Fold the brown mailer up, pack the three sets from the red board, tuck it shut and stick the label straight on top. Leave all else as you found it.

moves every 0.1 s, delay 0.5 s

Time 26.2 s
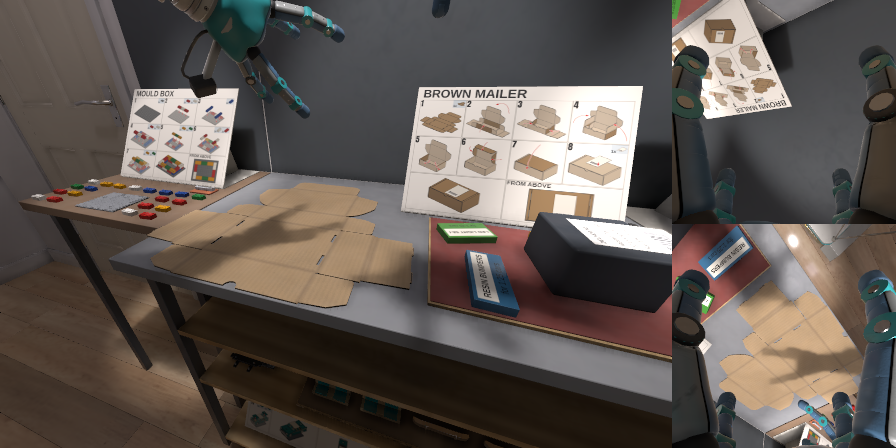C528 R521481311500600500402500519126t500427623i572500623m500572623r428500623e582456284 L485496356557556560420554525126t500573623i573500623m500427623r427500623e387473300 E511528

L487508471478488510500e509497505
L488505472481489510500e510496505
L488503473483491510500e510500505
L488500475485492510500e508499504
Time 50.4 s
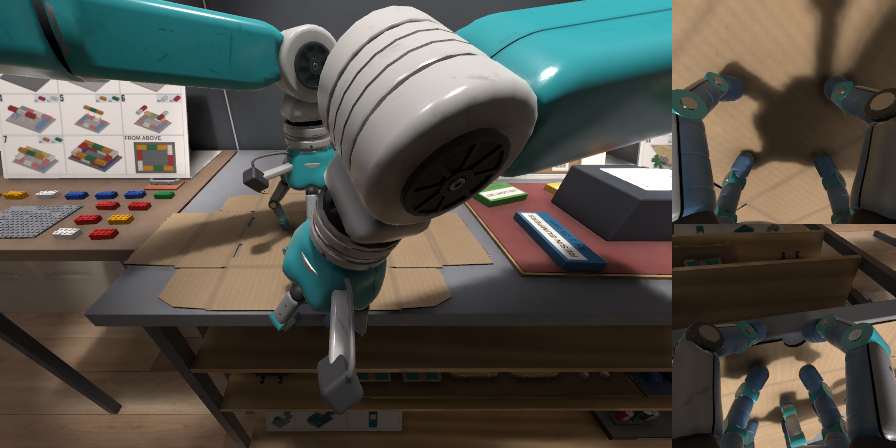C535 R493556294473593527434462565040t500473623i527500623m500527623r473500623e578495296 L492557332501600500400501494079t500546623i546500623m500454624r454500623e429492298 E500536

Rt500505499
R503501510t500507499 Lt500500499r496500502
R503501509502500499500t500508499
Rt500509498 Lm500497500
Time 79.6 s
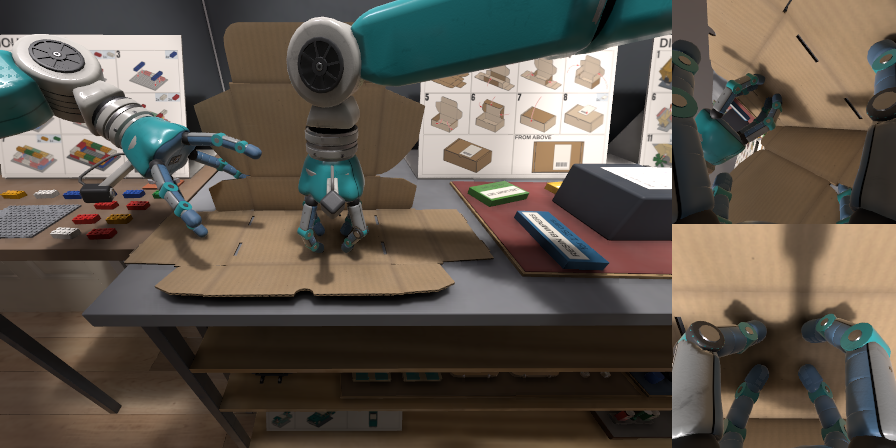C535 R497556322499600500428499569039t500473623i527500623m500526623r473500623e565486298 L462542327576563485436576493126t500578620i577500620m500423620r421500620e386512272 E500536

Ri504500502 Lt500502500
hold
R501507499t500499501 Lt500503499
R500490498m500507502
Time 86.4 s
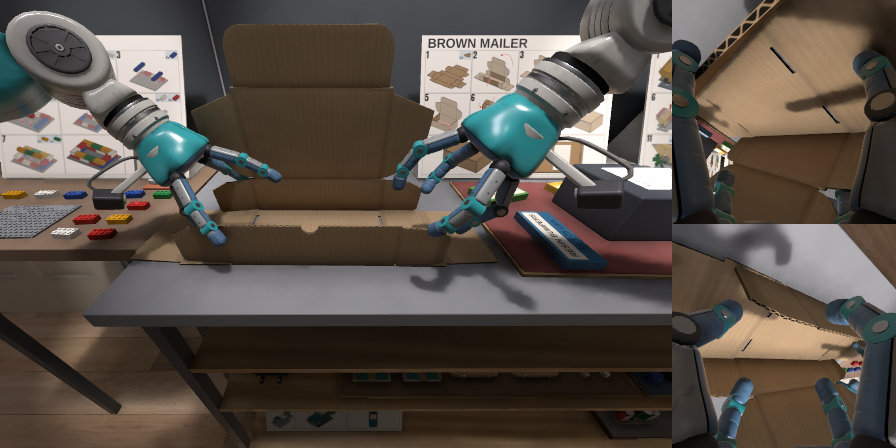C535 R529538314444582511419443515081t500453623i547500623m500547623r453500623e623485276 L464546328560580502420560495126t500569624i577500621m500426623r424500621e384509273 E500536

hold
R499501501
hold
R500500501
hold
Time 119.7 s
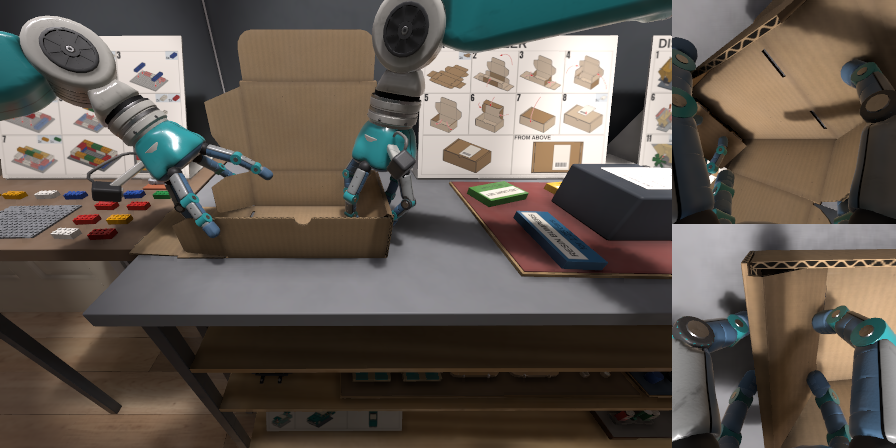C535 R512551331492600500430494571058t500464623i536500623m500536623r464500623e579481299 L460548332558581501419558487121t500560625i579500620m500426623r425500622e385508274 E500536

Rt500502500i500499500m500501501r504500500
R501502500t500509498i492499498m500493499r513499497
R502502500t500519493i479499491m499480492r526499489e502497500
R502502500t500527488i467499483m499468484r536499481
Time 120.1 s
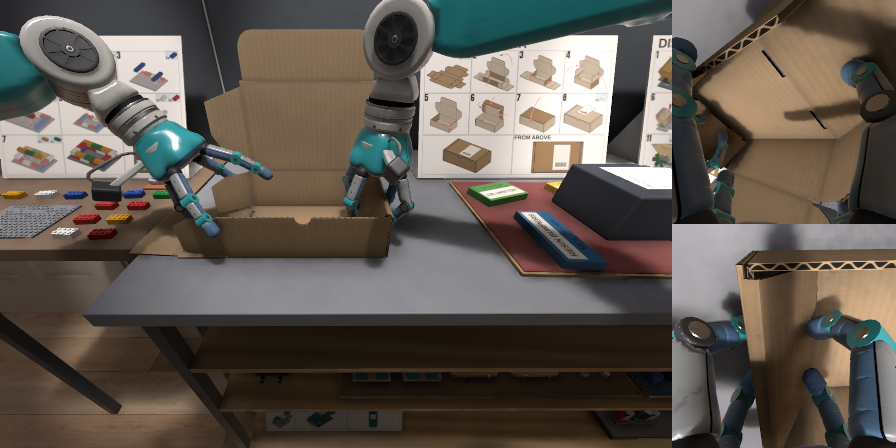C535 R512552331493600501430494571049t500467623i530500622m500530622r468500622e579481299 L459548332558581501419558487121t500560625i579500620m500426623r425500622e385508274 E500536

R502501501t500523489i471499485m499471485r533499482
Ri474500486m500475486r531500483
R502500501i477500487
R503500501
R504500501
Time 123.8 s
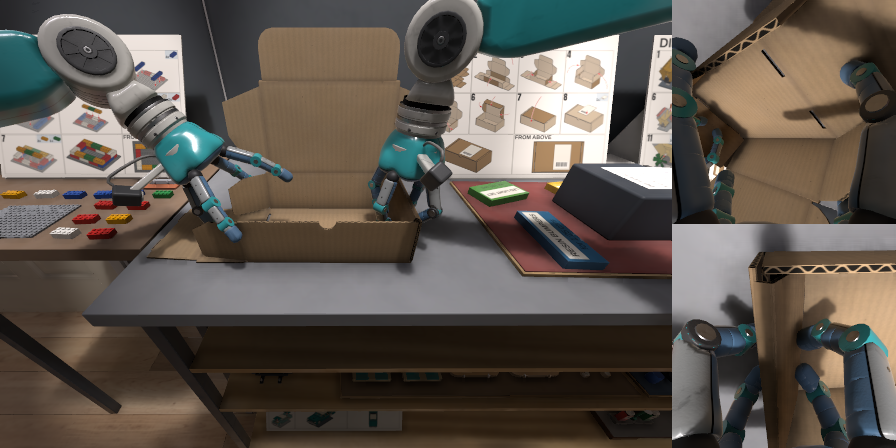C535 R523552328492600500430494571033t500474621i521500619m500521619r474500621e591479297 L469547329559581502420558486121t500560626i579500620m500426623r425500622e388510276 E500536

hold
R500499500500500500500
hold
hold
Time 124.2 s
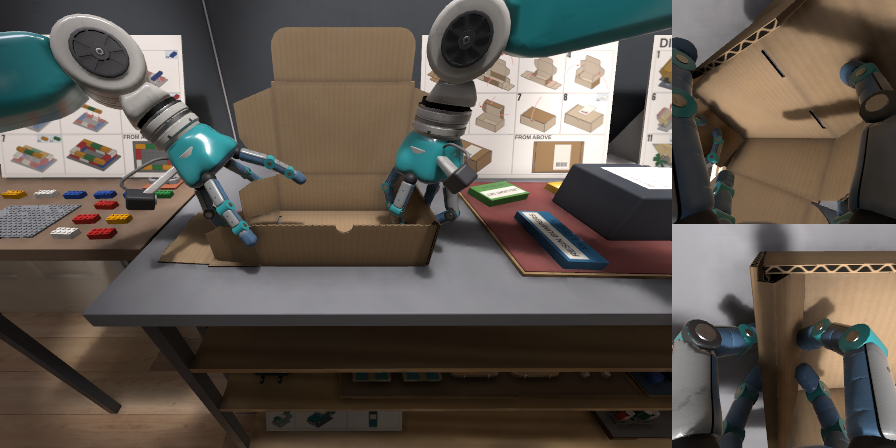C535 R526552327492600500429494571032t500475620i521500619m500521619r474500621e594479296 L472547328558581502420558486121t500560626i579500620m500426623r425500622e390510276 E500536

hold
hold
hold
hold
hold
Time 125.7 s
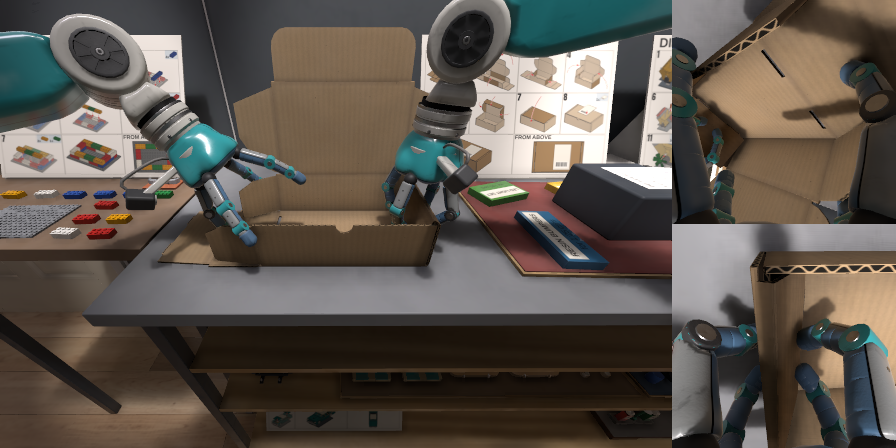C535 R526552327492600501429494571032t500475620i521500619m500521619r474500621e594479296 L472547328558581502420558486121t500560626i579500620m500426623r425500622e389510276 E500536

R507492504516501494500t500485503i518500504m500519504r486500502
R508492503517501495500t500482503i522500504m500523504r481500502
R506492501518501497500t500485502i520500502m500520503r481500502
R505492500519502499500t500494500i515500500m500509500r491500500
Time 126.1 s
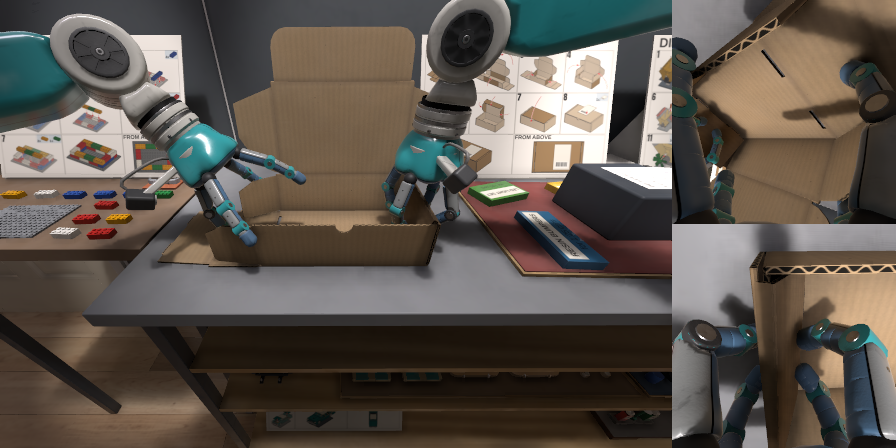C535 R526551327494600506429491570031t500475620i521500619m500520619r475500621e594478296 L472547328558581502420558486121t500559626i579500620m500426623r425500622e390510276 E500536

R505492499518502499500i509500499m500503500r497500500
R505493498517505499500
R505495498515508498500i501500500e497504501
R505496497513511498500i497500500e491504503
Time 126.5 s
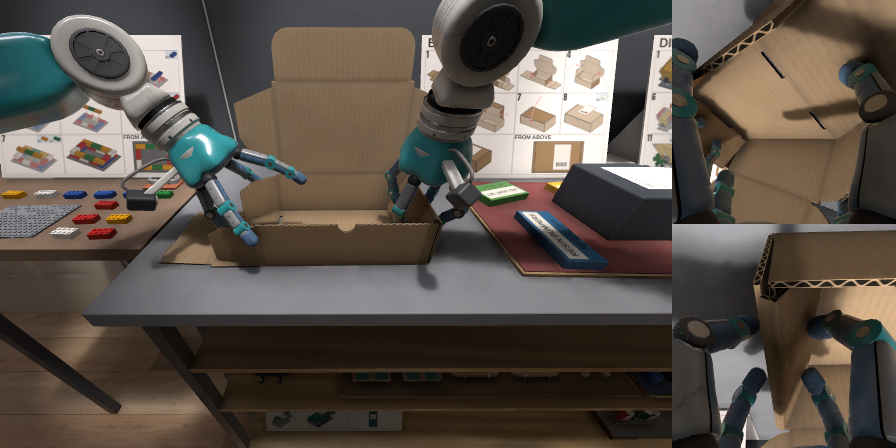C535 R529548328500596530430479568064t500460623i538500623m500538623r463500623e596474296 L472547328559581502420558486120t500559626i579500620m500426623r425500622e389510276 E500536

R505496497512512497500i494500500 L500514496498499498500
R505496497512513497500i492500500
R504496497511513498500i491500501
R503498498507508499500i490500501
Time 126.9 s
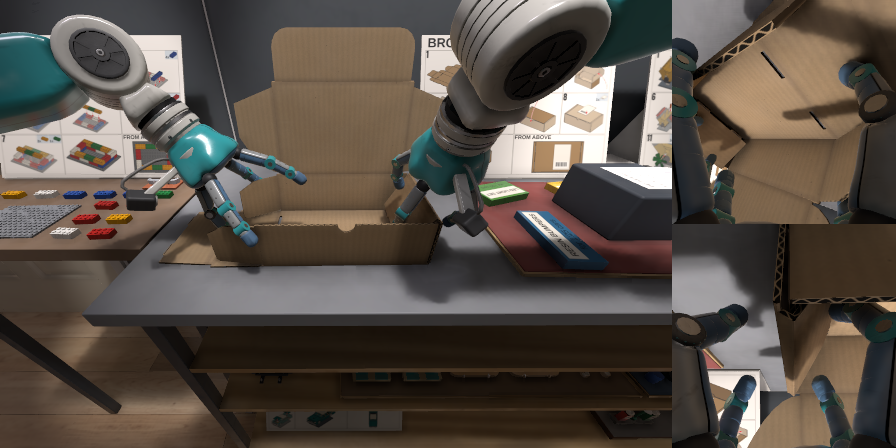C535 R531545328503585553433462564073t500457623i551500623m500543623r457500623e597476295 L472548328559581502420558486120t500559626i579500620m500426623r425500622e389510276 E500536

R502499500503503499500i489500500
Ri489500500
Ri488500500
Ri487500499
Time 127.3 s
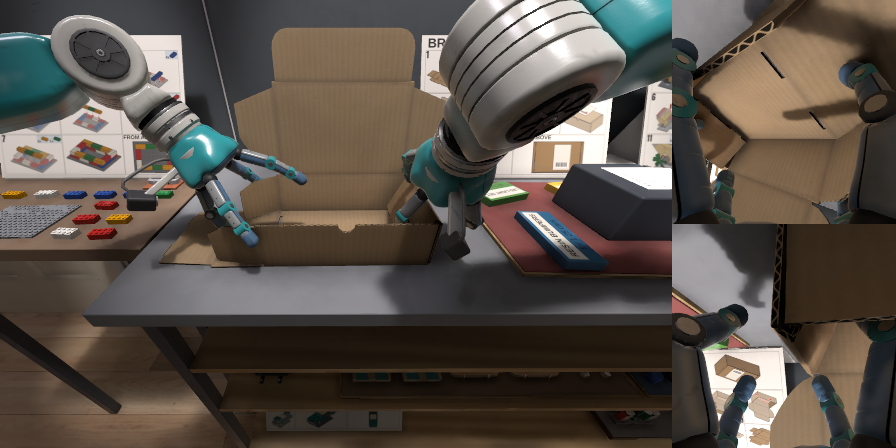C535 R533543327517574566444452568073t500457623i551500623m500543623r457500623e592479297 L472548328558581502420558486120t500559626i579500620m500426623r425500622e390510276 E500536

Ri487500499
R501500501i487500499
Ri487500499
R502503501i486500499
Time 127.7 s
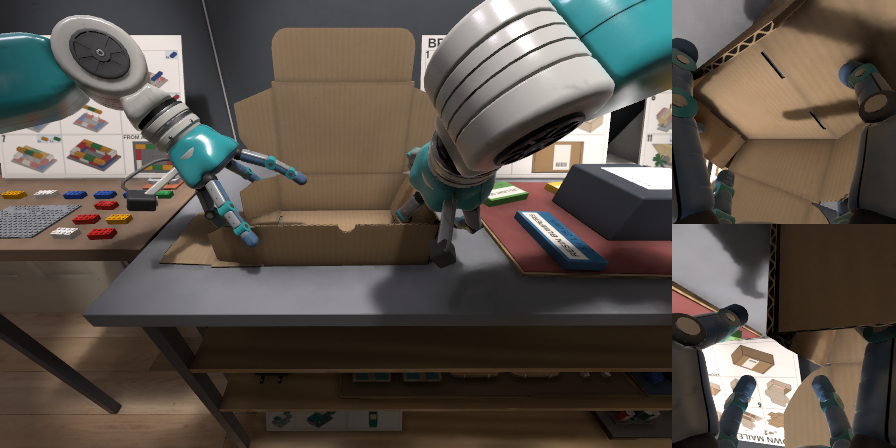C535 R534542327520570568448449568073t500457623i548500623m500543623r457500623e591480297 L472548328559581502420558486120t500559626i579500620m500426623r425500622e390510276 E500536

R502505501i486500498
R502507501499500499500
R503508501
R504509501 L500514497498499498500
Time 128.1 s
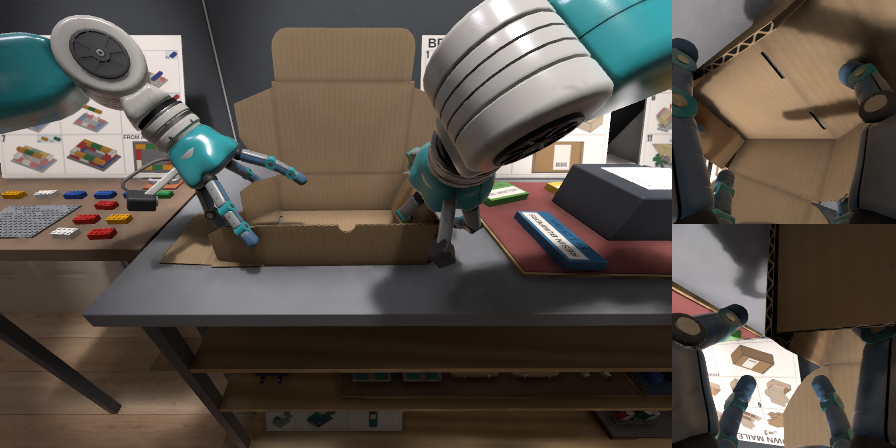C535 R534542327520570568448449568073t500457623i546500623m500543623r457500623e591480297 L472548328559581502420558486120t500559626i579500620m500426623r425500622e390510276 E500536

R505510501
R506510501i493500501
R506510501
R506509501i493500501
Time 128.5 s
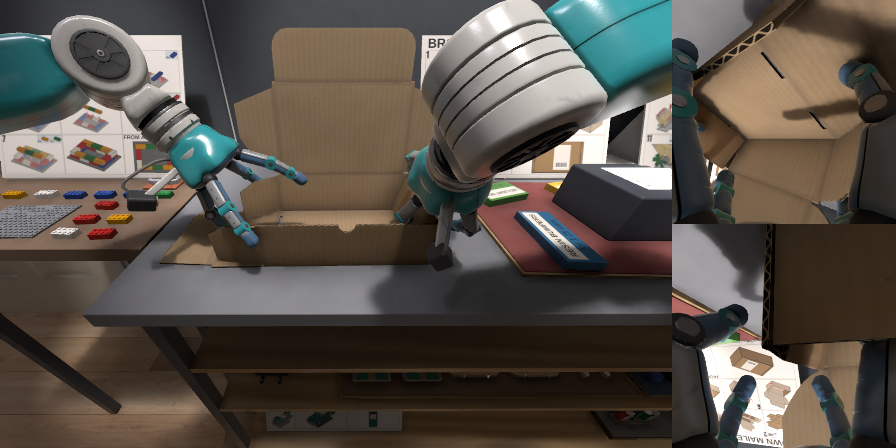C535 R533544327520571568448449568073t500457623i541500622m500543623r457500623e591481297 L473548328559581502420558486120t500559626i579500620m500426623r425500622e390510276 E500536

Ri493500500m500497500
Ri494500500m500496500
Rm500495500
Ri495500501
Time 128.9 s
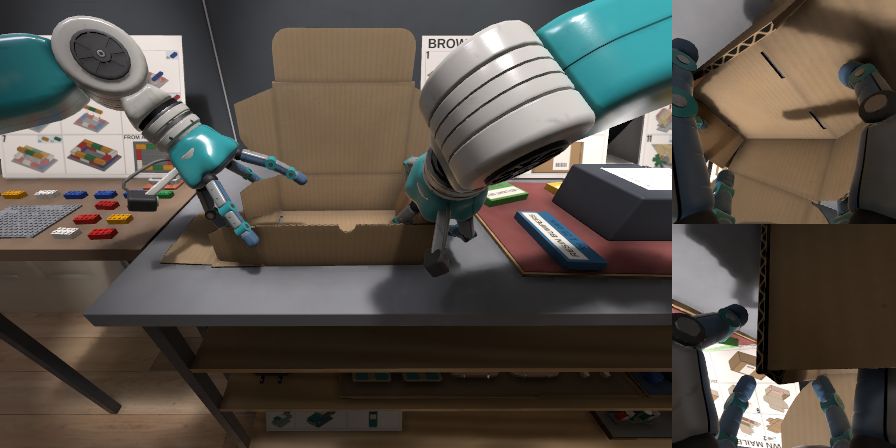C535 R533546327519570568448448568074t500457623i541500622m500545623r457500623e591483297 L473548328559581502420558486120t500559626i579500620m500426623r425500622e390510276 E500536

Rm500494500
R506507501i496500501
R506509501m500493500
R506511501m500492500
R506511501i496500500m500491500
Rm500489500
Rm500488500
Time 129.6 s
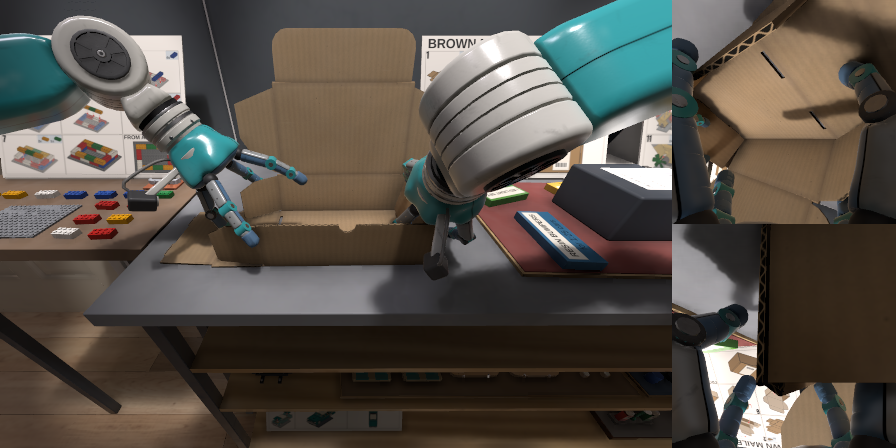C535 R533546327519570569448448568075t500457623i541500623m500546623r457500623e591483297 L473548328559581502420558486120t500559626i579500620m500426623r425500622e390510276 E500536

Rm500487500
Ri497500500m500486500
Rm500486499
R507506501m500485499
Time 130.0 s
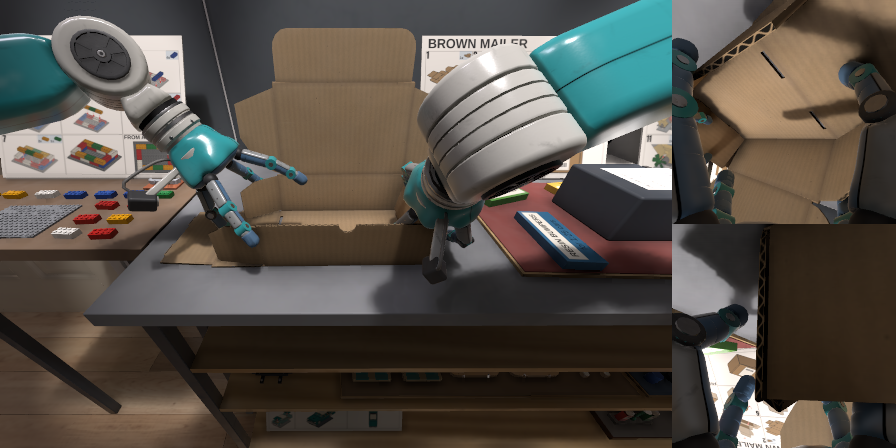C535 R533548327519570569448448567077t500457623i542500623m500548623r457500623e590484296 L473548328559581502420558486120t500559626i579500620m500426623r425500622e390510276 E500536

R507502501i498500500m500484499
R506497501m500483499
R505493501 L499514497
R504490502i497500499m500485498
R504488502m500487498e502491501
R503489501i496500499m500490498e500492501
R502495499499504500500m500496499e497497501
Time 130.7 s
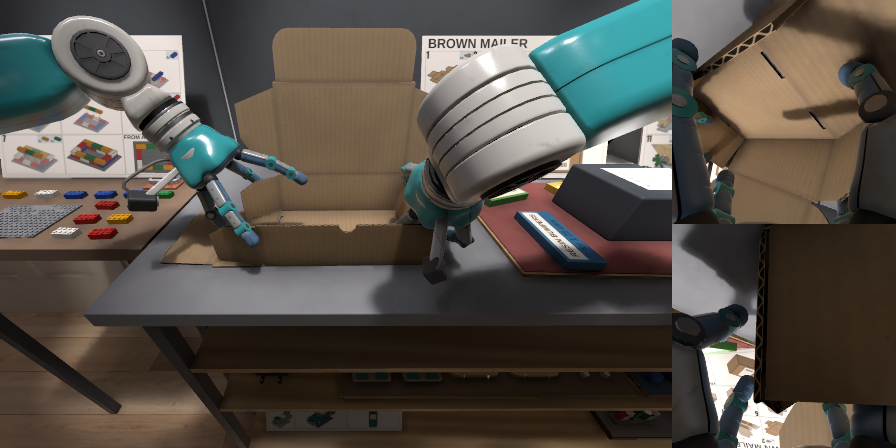C535 R533547326519570569447448567075t500457623i542500623m500546623r457500623e590483296 L473548328559581502420559486119t500558626i579500620m500426623r425500622e390510276 E500536

R501499498500507500500i495500500m500507501
R501500499500506499500m500511502
R501500500i494500500m500510501
hold
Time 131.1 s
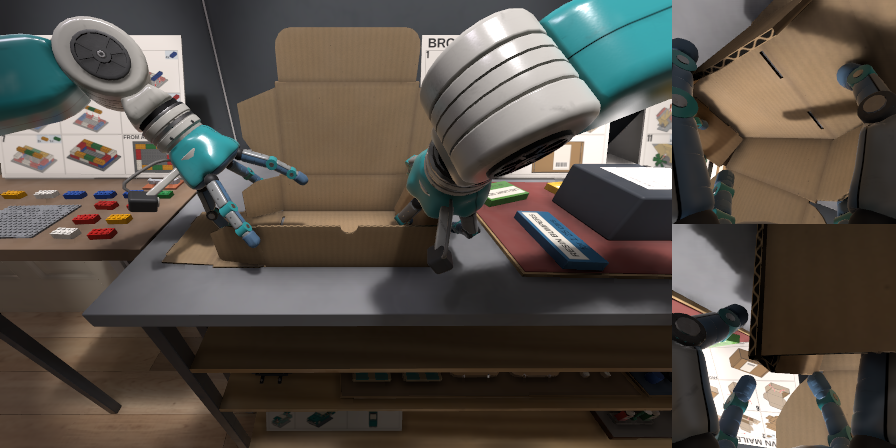C535 R534543327521570568447449568063t500457623i544500623m500533622r457500623e591480297 L473548328559581502420559486119t500558626i579500620m500426623r425500622e389510276 E500536

Rm500503500
hold
R500503501i494500499
R500507501i493500499
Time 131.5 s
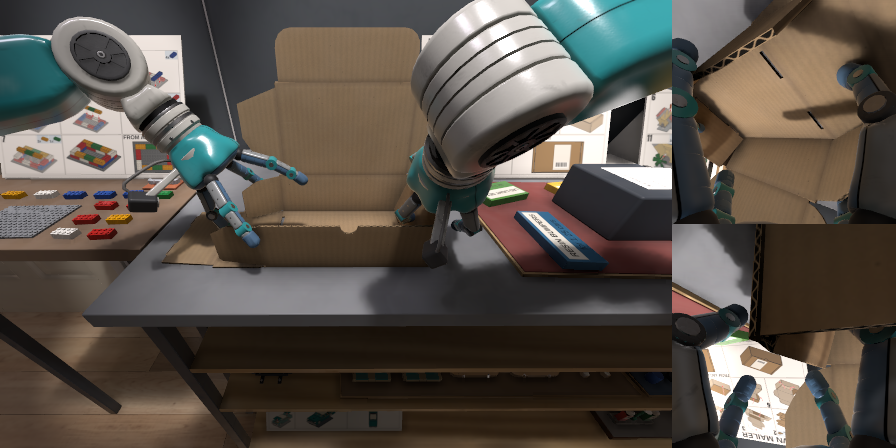C535 R534543326525570566452449572066t500457623i544500623m500537623r457500623e589481297 L473548328559581502420559486119t500558626i579500620m500426623r425500622e390511276 E500536

R501508500
R501509500i496500500
R502510500
R502511500i498500501
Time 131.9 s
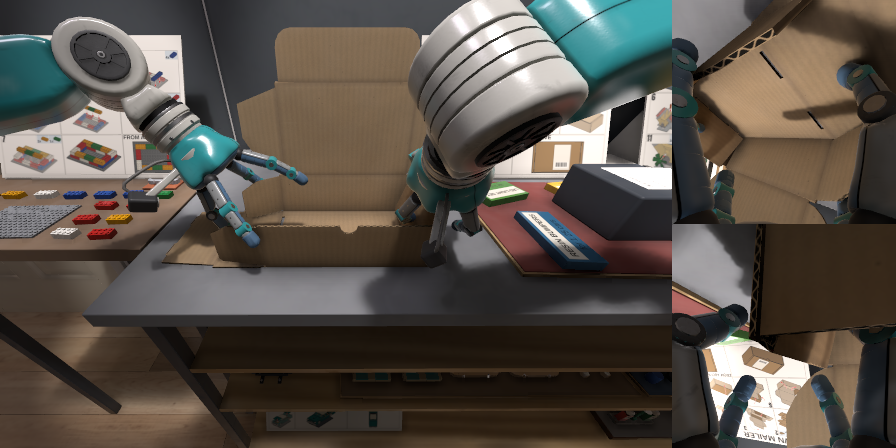C535 R534543326526570566452450572072t500457623i543500623m500542623r457500623e589481297 L473548328559581502420559486119t500558626i579500620m500426623r425500622e390511276 E500536

R502509501i499500501
R503506501498500499500i499500501m500494500
Ri500500501m500492500
Rm500490501
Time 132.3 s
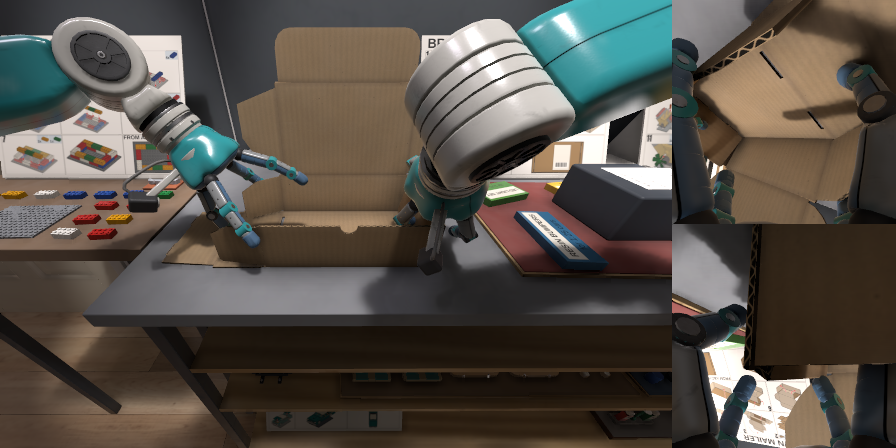C535 R534546326525570567453449572075t500457623i540500622m500545623r457500623e588483297 L473548328559581502420559486119t500558626i579500620m500426623r425500622e390511276 E500536

Rm500489501
Ri500500501m500488500
R503505502m500487500
R503508502m500486500
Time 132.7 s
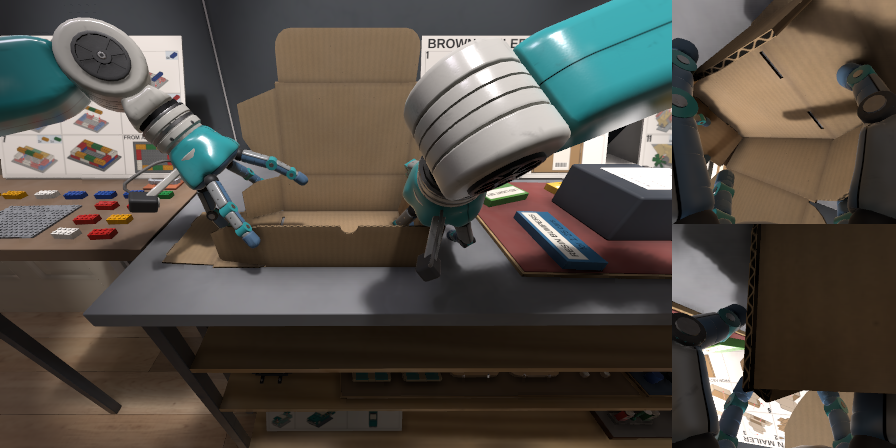C535 R534547326525570567453448571078t500457623i541500623m500549623r457500623e589484297 L473548328559581502420559486119t500558626i579500620m500426623r425500622e390511276 E500536

R503510501i500500499m500485500
R503510501i500500499m500484500
Rm500482500
Rm500480500
Rm500479499
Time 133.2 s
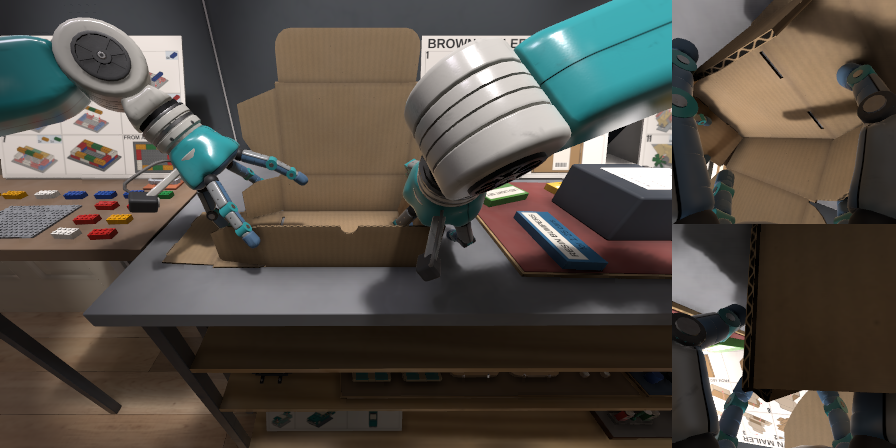C535 R534547326525569568452448571078t500457623i542500624m500549623r457500623e588484297 L473548328559581502420559486119t500558626i579500620m500426623r425500622e390511276 E500536

Rm500478499
Rm500477499
Rm500475498
R504509501m500474498
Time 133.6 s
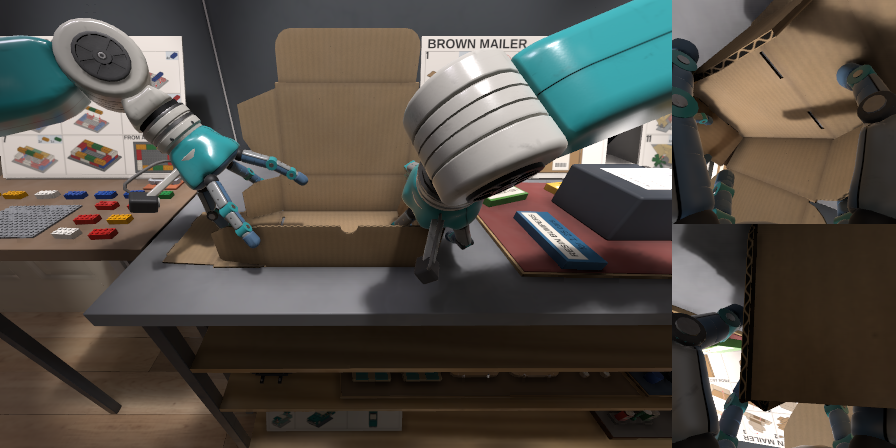C535 R534547326524569568453447570079t500457623i542500623m500550623r457500623e588485297 L473548328559581502420559486119t500557626i578500620m500426623r425500622e390511276 E500536

R504511501m500474497
R504514500i501500500m500473497
Rm500472497
Rm500470496
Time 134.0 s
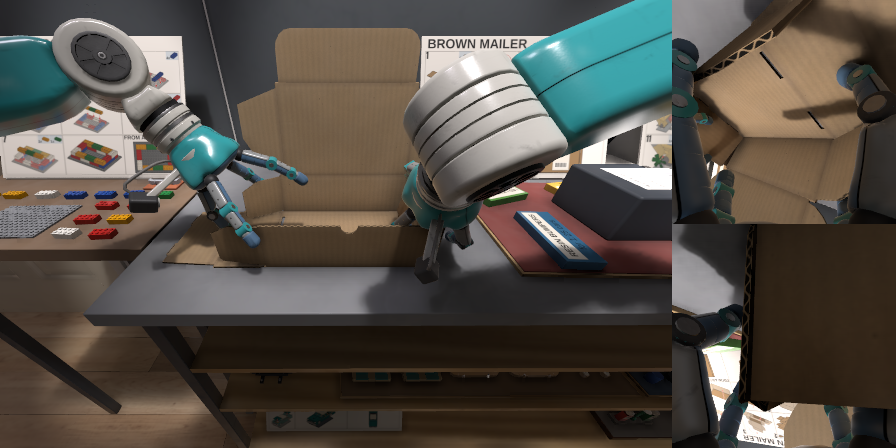C535 R533547326524569569453447570078t500457623i543500623m500549623r457500623e588485297 L473548328559581502420559486118t500557626i578500620m500426623r425500622e390511276 E500536

Rm500474496
hold
hold
R506499501i499500500m500478496
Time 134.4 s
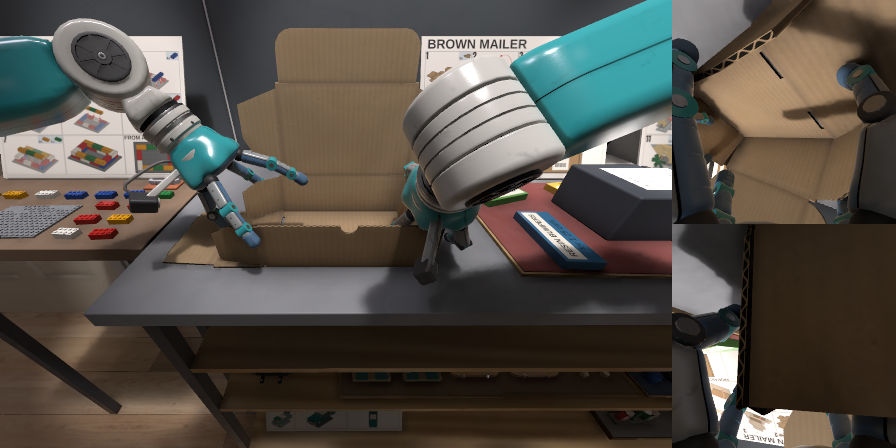C535 R533549326524569568452447570074t500457623i543500623m500544623r457500623e588486297 L473548328559580502421559486117t500556626i578500620m500426623r425500622e390511276 E500536

R506493501
R505489501m500481496
R504486502m500488496
R504485502m500493497e503487502
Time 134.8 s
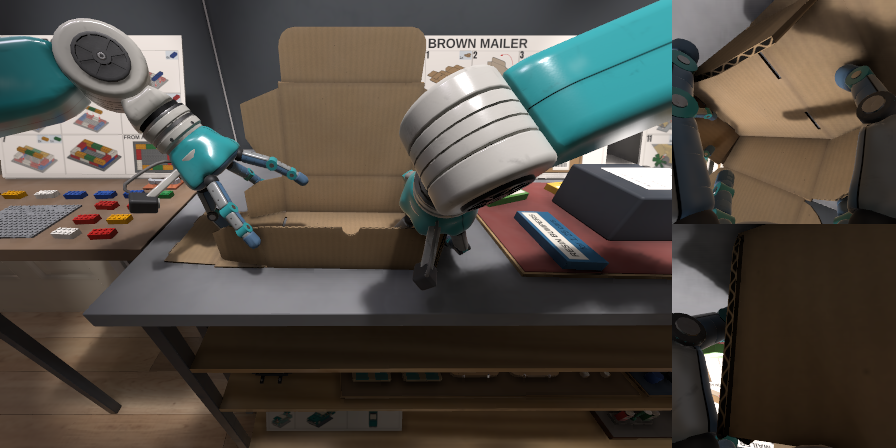C535 R533550326524570568451448570070t500457623i543500623m500541623r457500623e588486297 L473548328559580502421559486117t500556626i578500620m500426623r425500622e390511276 E500536

R504486502500501500500m500497499e504489501
R503493502500497500500m500502500e507494499
R502498503500494500500i499500500m500511502e509496498
R501500502500495500500m500515502
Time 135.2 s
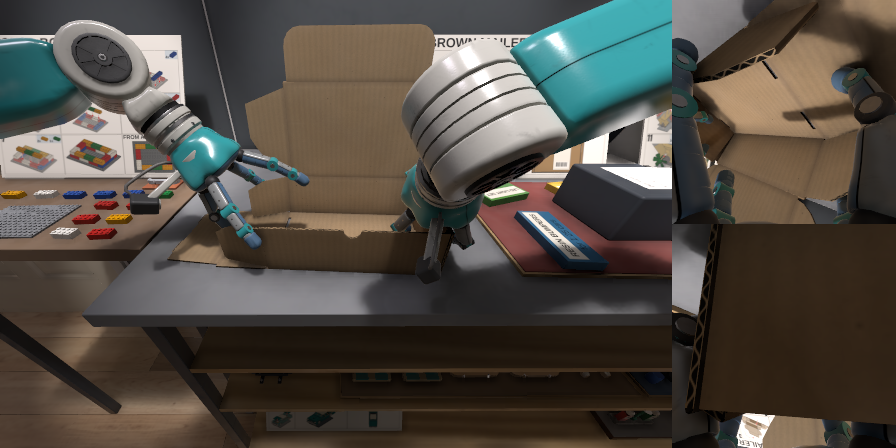C535 R533546326524571566451450571058t500457623i543500623m500529622r457500623e588484297 L473548327560580502421560486114t500553627i579500620m500426623r426500622e390511276 E500536

Ri498500500m500513502
hold
Ri497500500
Rm500502500
